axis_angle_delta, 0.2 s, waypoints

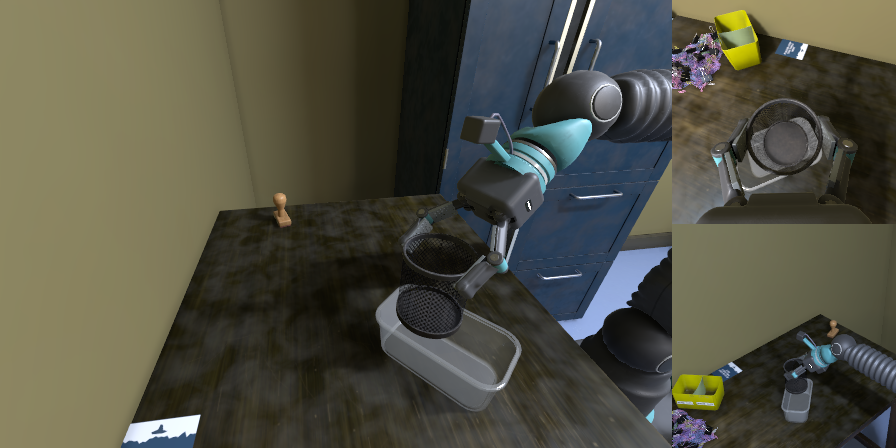R 579 82 167, 72 28 -64, 37 -93 1, 79. Camera 715 346 394, -9 -85 -52, -99 12 -3

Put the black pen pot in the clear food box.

position: -1.1 0.0 -0.4; rotation: -0.28 0.75 0.60 0.5; gripper: 7.3
